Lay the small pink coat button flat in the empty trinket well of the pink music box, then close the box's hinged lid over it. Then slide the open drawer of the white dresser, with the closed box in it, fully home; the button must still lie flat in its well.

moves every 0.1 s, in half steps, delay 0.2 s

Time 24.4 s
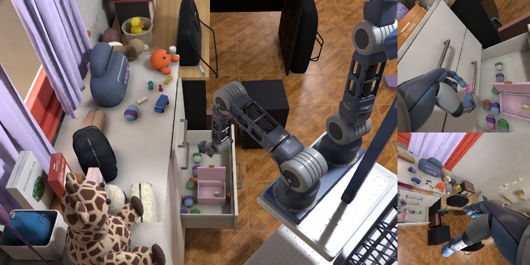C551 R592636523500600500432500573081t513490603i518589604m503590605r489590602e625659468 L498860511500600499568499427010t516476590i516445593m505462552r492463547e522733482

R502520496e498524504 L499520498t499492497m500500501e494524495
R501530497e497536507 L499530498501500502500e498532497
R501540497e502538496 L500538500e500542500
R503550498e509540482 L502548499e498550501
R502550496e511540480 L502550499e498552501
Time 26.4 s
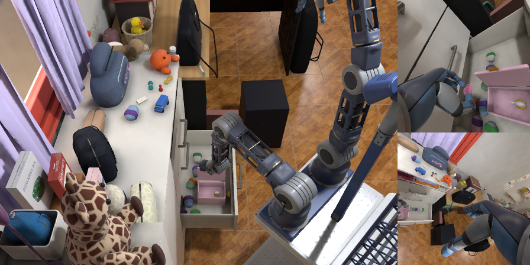C551 R592678523500600500432500573081t513490603i518589604m503590605r489590602e626699465 L498901511500600500568500427011t515477591i515445593m505462553r492463547e521775481

R501534497e495542511 L500534500e502536499
R501526497e488544525 L501526497e502528499
R502516499e491530518 L501514497e502516499
R502506499e496510505 L500504500e500506500
Le501502502
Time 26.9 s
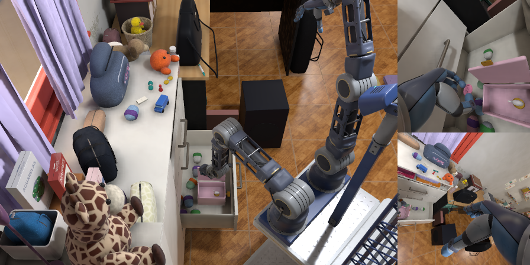C551 R592686523500600500432500573081t513490603i518589604m503590605r489590602e624710469 L498910511500600500568500427011t515477591i515445593m505462553r492463547e521783481

hold
Lt499489495i502514492
hold
L502502499
L502516499
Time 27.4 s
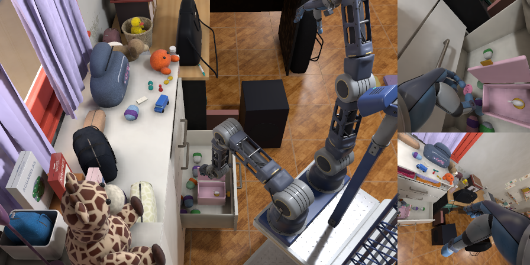C551 R592686523500600500432500573081t513490603i518589604m503590605r489590602e624709468 L498910511500600500568500427011t515477591i515445593m505462553r492463547e521783481

L500534500
L499556498
L501574497
L501584497
L501584497
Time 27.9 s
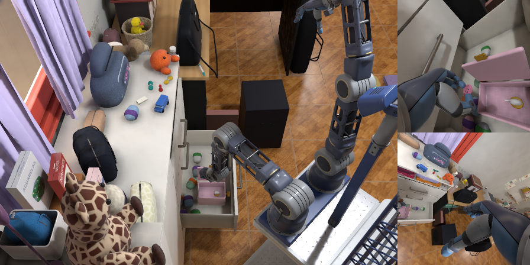C551 R592686523500600500432500573081t513490603i518589604m503590605r489590602e624709468 L498919511500600500568500427011t515477591i515445593m505462553r492463547e521790482

L501582497
L499576498t500488494i503515491
L500568500
L500562500
L502560499
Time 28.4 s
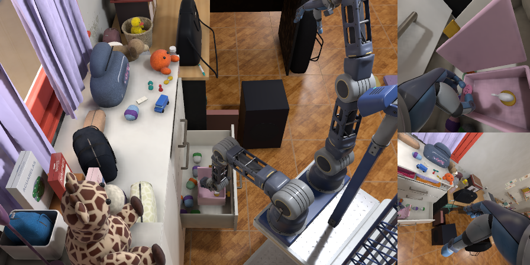C551 R592686523500600500432500573081t513490603i518589604m503590605r489590602e624709468 L497942511500600500568500427011t514477591i515446593m505462553r492463547e521813481

L501556497
L500542500
L500528500
L500520500
L500518500
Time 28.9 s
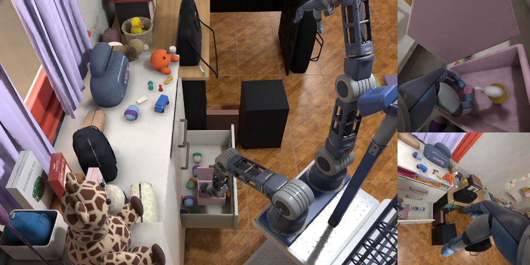C551 R592686523500600500432500573081t513490603i518589604m503590605r489590602e624709468 L498957511500600500568500427011t514477591i515446593m505462553r492463547e524831478

L500516500
L502514499
hold
Lt500487493
Lt500484492i503517491
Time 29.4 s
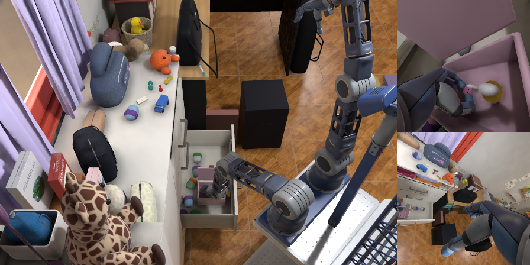C551 R592686523500600500432500573081t513490603i518589604m503590605r489590602e624709468 L497961511499600500568500427011t514478591i515446592m505462553r492463547e525835477

Lt501482490i504518489
Lt501479489i504521487
Lt501485493i502515492
L501500497t500496499i501504499
Lt500502499i501498500
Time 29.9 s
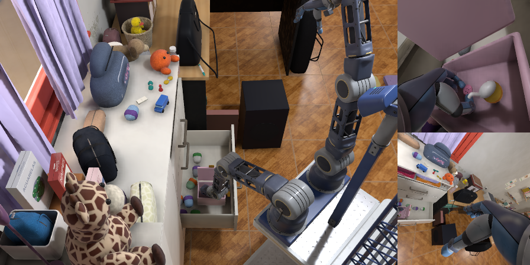C551 R592686523500600500432500573081t513490603i518589604m503590605r489590602e624709468 L498961511499600500568500427011t514478592i515446592m505462553r492463547e525835477

Lt500504500i501496500
Lt499507500i500492500m500500501r500500501
Lt499507500i499491500m500501504r500501504
Lt499503500i498494500m500500505r500501504
Lt500500499i499498500m500500505r500501504
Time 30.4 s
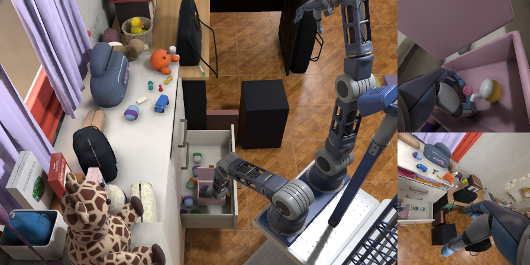C551 R592686523500600500432500573081t513490603i518589604m503590605r489590602e624709468 L498961511500600500568500427020t514484591i515439592m505463554r492463548e525836476

L500494500i499500500m500500505r500501504
L500486500m500501504
L500476500m500501503r500501503
L500468500r500501502
L500458500m500500501
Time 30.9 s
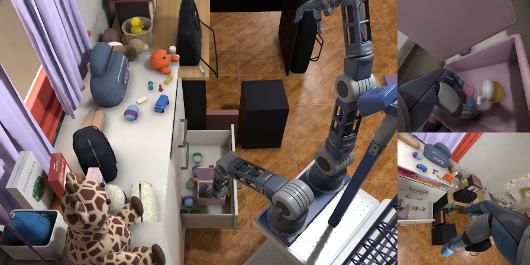C551 R592686523500600500432500573081t513490603i518589604m503590605r489590602e624709468 L498959511500600500568500427021t514484590i514437592m505464561r492465554e524833477

L502442499
L502426499t499507501i499492501
L500414500t499509502
L499408503t499506501
L502406506t500508507i500493507
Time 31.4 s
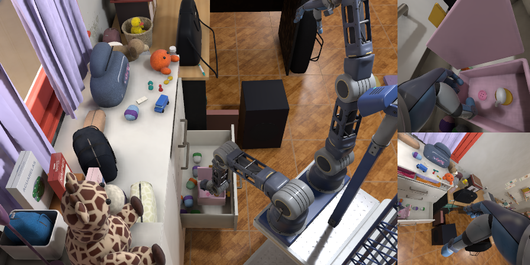C551 R592686523500600500432500573081t513490603i518589604m503590605r489590602e624709468 L498942511499600500568500427028t513489591i513432593m505464562r492466555e521815481

L502408511t500507507i500493508
L501420516t500509510i500495509
L501436516t500505505i500496505
L502454511t500503505i500497504
L502470506t500501502
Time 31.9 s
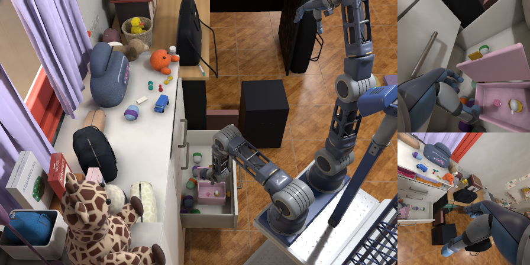C551 R592686523500600500432500573081t513490603i518589604m503590605r489590602e624709468 L498919514500600500568500427045t513500602i512422602m505464562r492466555e522793483

L499486503t500502501
Lt500501500
hold
hold
hold
hold
